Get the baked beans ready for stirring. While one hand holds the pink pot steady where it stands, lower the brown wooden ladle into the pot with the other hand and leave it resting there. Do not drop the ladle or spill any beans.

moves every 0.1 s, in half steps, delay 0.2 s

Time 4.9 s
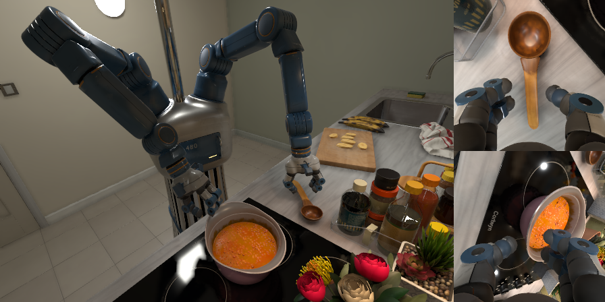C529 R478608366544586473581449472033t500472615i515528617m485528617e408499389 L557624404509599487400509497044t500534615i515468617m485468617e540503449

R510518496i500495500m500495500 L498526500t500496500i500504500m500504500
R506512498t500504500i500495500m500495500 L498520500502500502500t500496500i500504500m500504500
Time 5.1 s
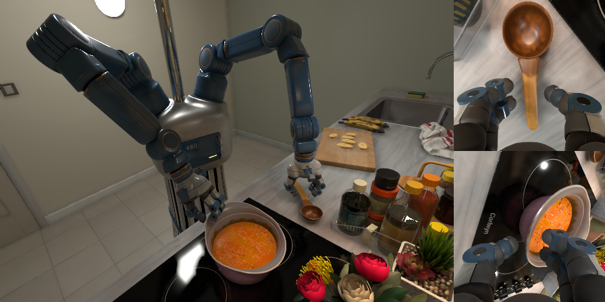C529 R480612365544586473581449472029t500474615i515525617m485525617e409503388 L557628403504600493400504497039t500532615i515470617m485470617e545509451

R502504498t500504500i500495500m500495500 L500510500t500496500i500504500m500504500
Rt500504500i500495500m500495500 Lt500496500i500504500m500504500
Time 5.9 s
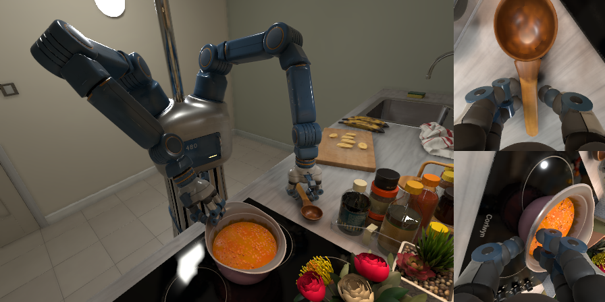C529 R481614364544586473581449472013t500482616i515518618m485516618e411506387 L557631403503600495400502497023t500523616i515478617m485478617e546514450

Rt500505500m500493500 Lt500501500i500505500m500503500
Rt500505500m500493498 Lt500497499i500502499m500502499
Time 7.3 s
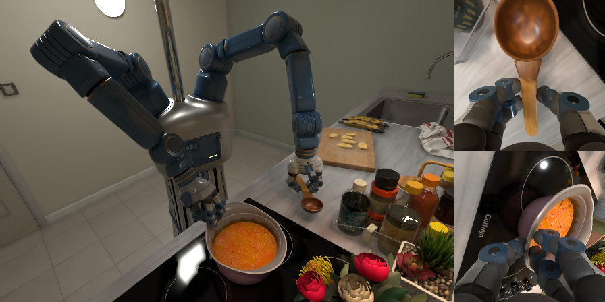C529 R482614364545585473581449472002t500487616i515515617m485509620e411506387 L556620402503600495400503500017t500520615i515481617m485480617e545507452

L454428450494532490500
R496502502502500502500 L446440442494534490500
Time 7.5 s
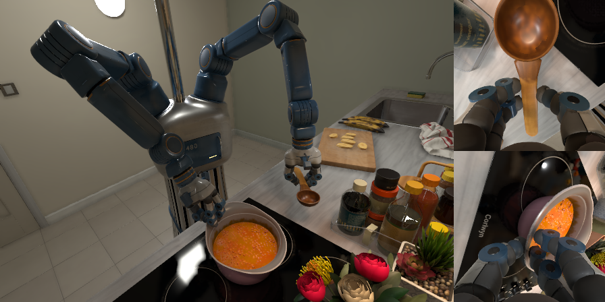C529 R482614364545585473581449472002t500487616i515515617m485509620e411506387 L552610398506600492401506509017t500520615i515481617m485480617e542500452

L444450436494534490500
L438460434494534488500e456488474
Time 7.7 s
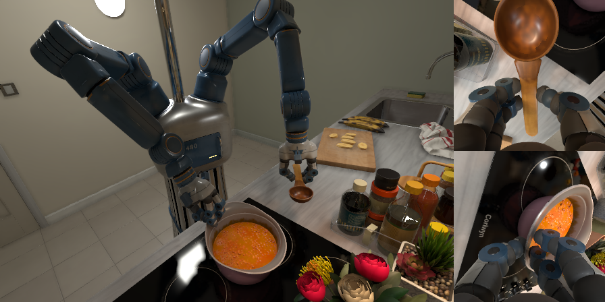C529 R482614364545585473581449472002t500487616i515515617m485509620e411506387 L547603392508599489403510521017t500520615i515481617m485480617e538495452

L436470432494534488500e452494468
L434478428494534490500e456506466
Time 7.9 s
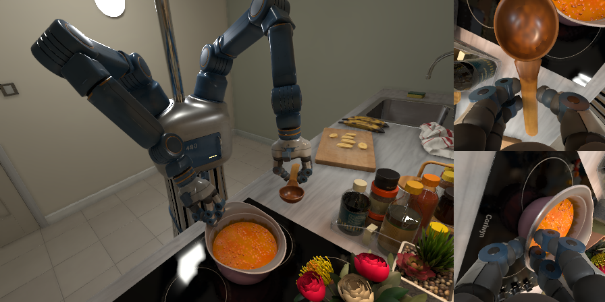C529 R482614364545586474581449472002t500487616i515515617m485509620e411505387 L541598385511598486407515533017t500520615i515481617m485480617e535492450

L434486428492532490500
R498502500 L434496428492532490500
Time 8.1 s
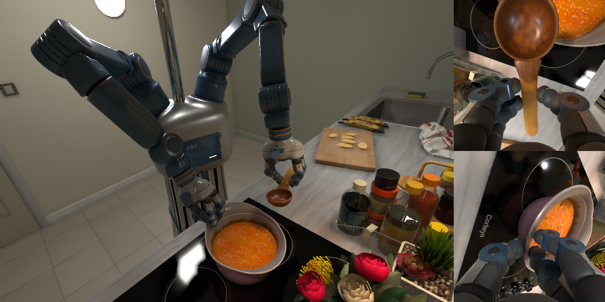C529 R482614364545586474581449472002t500487616i515515617m485509620e411505387 L534595377513597482413520545017t500520615i515481617m485480617e529492447

L434502428492534490500
L440510434494532490500
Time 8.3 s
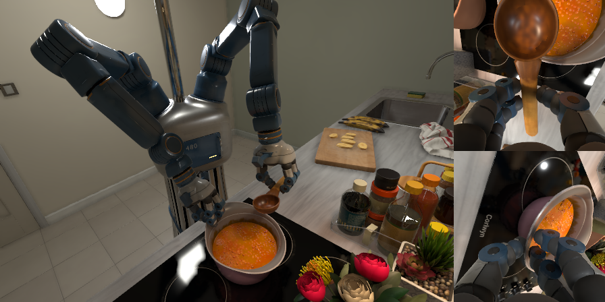C529 R482614364545586474581449472002t500487616i515515617m485509620e411505387 L526594369514596477420524554017t500520615i515481617m485480617e525493443

L446512444494526492500
L462512460496520494500
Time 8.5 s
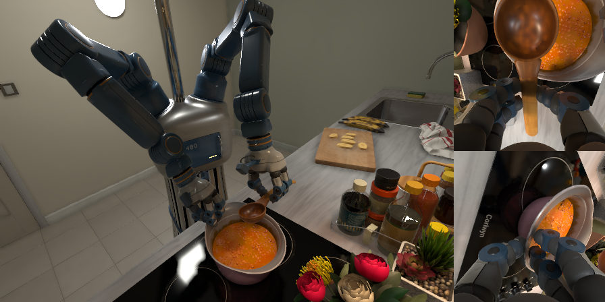C529 R482614364545586474581449472002t500487616i515515617m485509620e411505387 L519595362514595473428529564017t500520615i515481617m485480617e521497439

L474510474496514496500
L488506488
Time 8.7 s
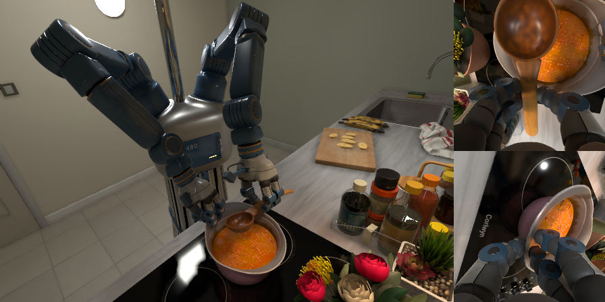C529 R482614364545586474581449472002t500487616i515515617m485509620e411505387 L514596356515594470435532569017t500520615i515481617m485480617e517501436

hold
hold
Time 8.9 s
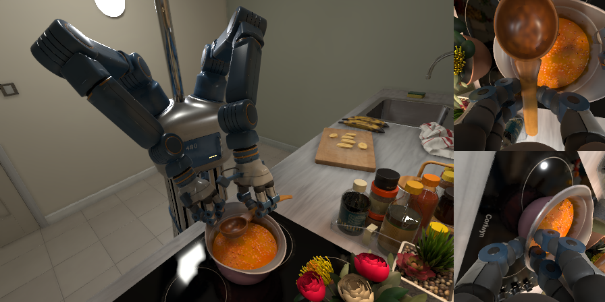C529 R482614364545586474581449472002t500487616i515515617m485509620e411505387 L512598353515594469439533572017t500520615i515481617m485480617e515503434

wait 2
Rt500510494i502496498
hold
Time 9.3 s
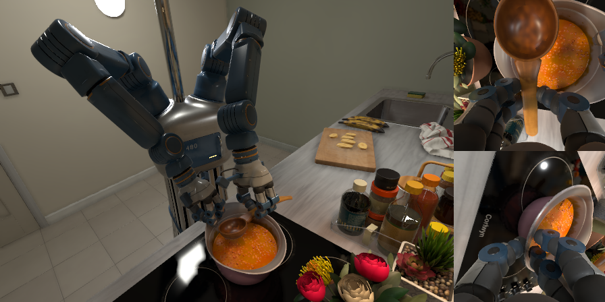C529 R482614364545586474581449472002t500487616i515515617m485509620e411505387 L512598353514594469439533571017t500520615i515481617m485480617e515504434

L498498502
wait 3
L500512500506498496500
L500526500514498494500e478530484
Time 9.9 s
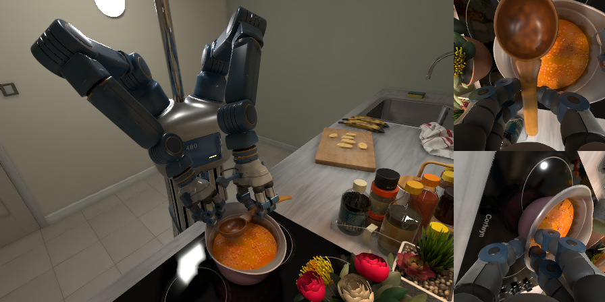C529 R482614364545586474581449472002t500488616i515515617m485509620e411505387 L512598354514594469439533571017t500520615i515481617m485480617e515503434

L500536500518496494500e474546478
L500540500520494492500
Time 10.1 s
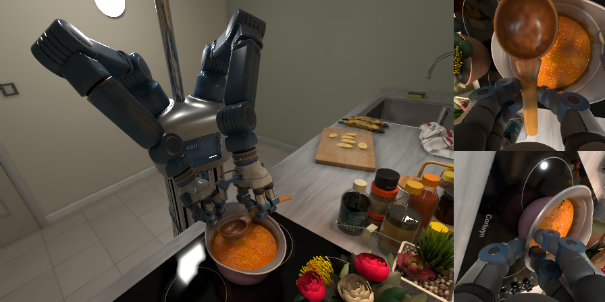C529 R482614364545586474581449472002t500488616i515515617m485509620e411505387 L512600354516595472439532572017t500520615i515481617m485480617e514505433

L500540502520494492500
L500534500516496494500
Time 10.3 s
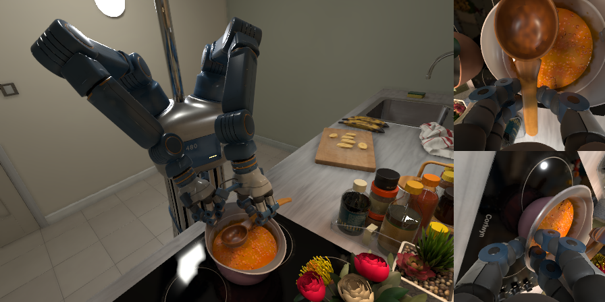C529 R482614364545585474581449472002t500488616i515515617m485509620e411505387 L512604354519596479438528573017t500520615i515481617m485480617e511510431

L498526502510496496500
L498520502506498496500
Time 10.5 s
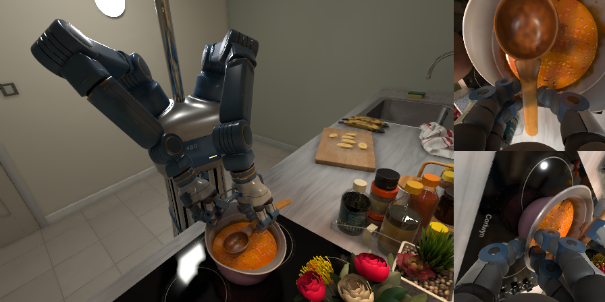C529 R482614364545586474581449472002t500488616i515515617m485509620e411505387 L512608354522597487437525574017t500520615i515481617m485480617e509517429

L500514500
L500512500502500500500
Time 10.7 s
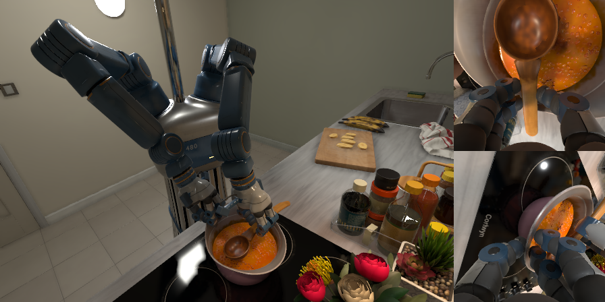C529 R482614364545586474581449472002t500488616i515515617m485509620e411505387 L512611354523597490437523574017t500520615i515481617m485480617e507522428

L500508500
L500506500
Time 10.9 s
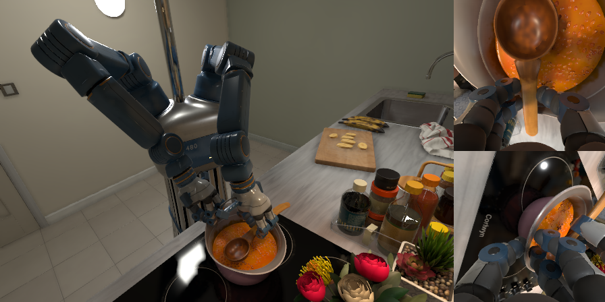C529 R482614364545586474581449472002t500488616i515516617m485509620e411505387 L512612353524597491437523574017t500520615i515481617m485480617e506524427

L500504500
hold
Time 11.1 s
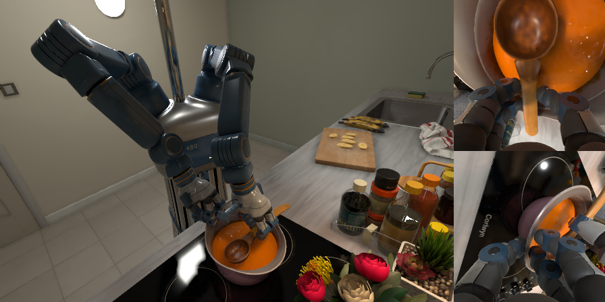C529 R482614364545586474581449472002t500488616i515516617m485509620e411505387 L512614353524597492437522574017t500520615i515481617m485480617e505526427

hold
Lt500494497i500506497
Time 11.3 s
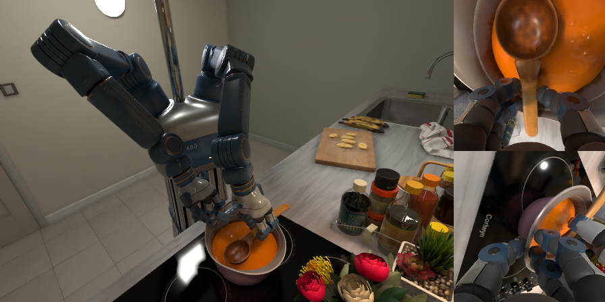C529 R482614364545586474581449472002t500488616i515516617m485509620e411505387 L512614353524597491437522574017t500520615i515481617m485480617e505526427

Rt500510493i503496498 L498498502t500497499i500503499m500503499
Lt500501500i500499500m500499500
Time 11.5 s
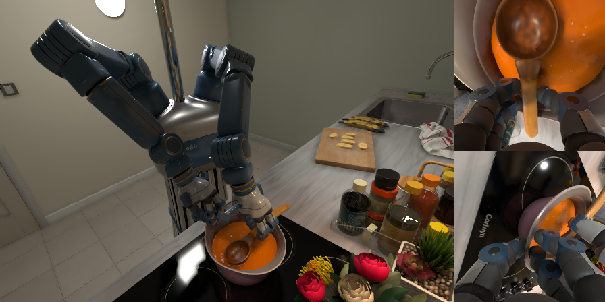C529 R482614364545586474581449472002t500488616i515516617m485509620e411505387 L512614353524597491437522574017t500520615i515481617m485480617e505526427

Lt500501500
L500498500t500502500i500498500m500498500
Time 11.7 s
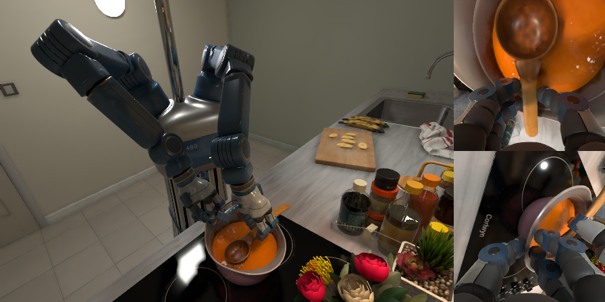C529 R482614364545586474581449472002t500488616i515516617m485509620e411505387 L512614354524597491437522574018t500521615i515480617m485480617e505526427

L498494500t500502500i500498500m500498500
L496484502t500504500i500496500m500496500
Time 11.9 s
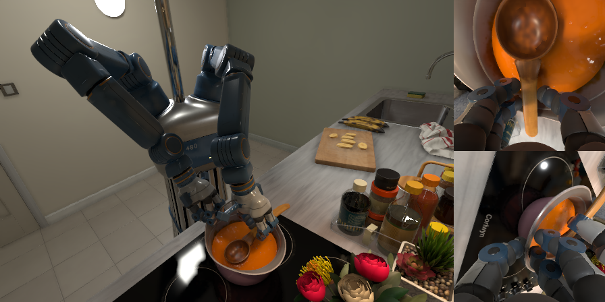C529 R482614364545586474581449472002t500488616i515516617m485509620e411505387 L512614354524597491437522574020t500522615i515479617m485479617e505526427

L494470506t500507500i500493500m500493500
L492454514498500500500t500507500i500493500
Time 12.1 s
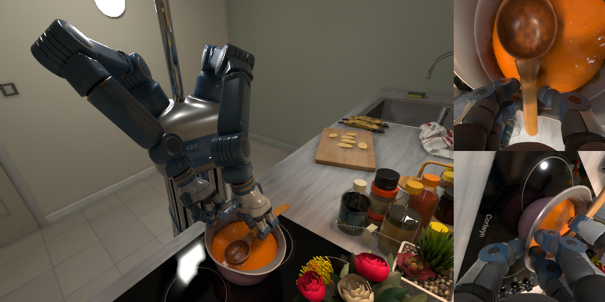C529 R482614364545586474581449472002t500488615i515516617m485509620e411505387 L512613354524597491437522574022t500523615i515478617m485478617e505526427

L492438520496500500500m500495500
L498428534488502504500
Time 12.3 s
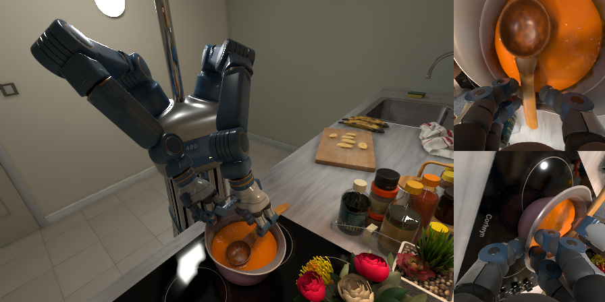C529 R482614364545586474581449472002t500488615i515516617m485509620e411505387 L511609354524597491437522574028t500526615i515475617m485475617e506522427

L504424548480506506500e536374550
L514428560474508506500e532374562
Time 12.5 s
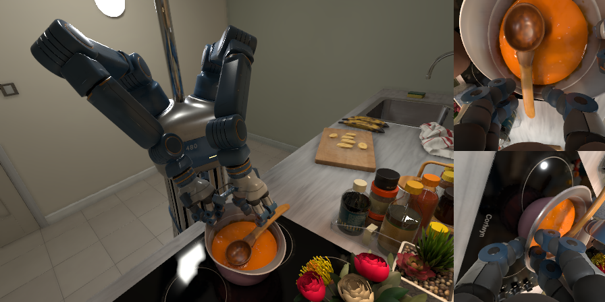C529 R482614364545586474581449472002t500488615i515516617m485509620e411505387 L510602357524596488437524574035t500529615i515472617m485472617e508514429

L516438566474508508500e528388568
L518452568478506508500
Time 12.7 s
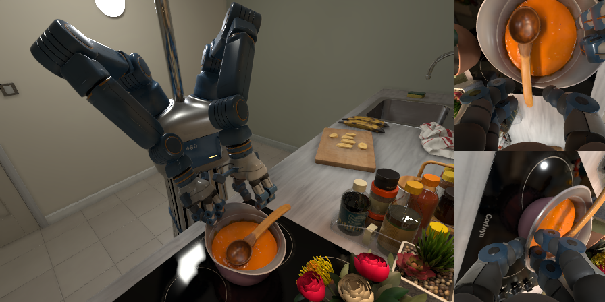C529 R482614364545586474581449472002t500488615i515516617m485509620e411505387 L511594362521595479438530573036t500530615i515471617m485472617e512500434

L518462562480506506500
L514476548486504504500
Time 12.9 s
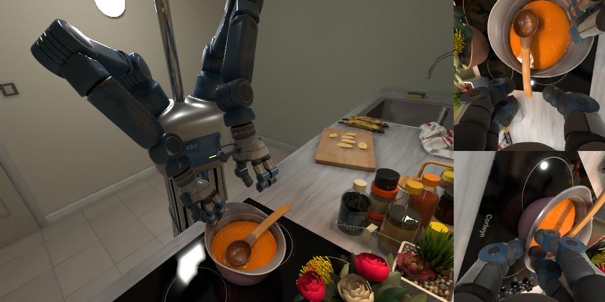C529 R482614364545586474581449472002t500488615i515516617m485509620e411505387 L514587370517593469439535571036t500530615i515471617m485471617e515488442

L510484532490502504500
L506492514
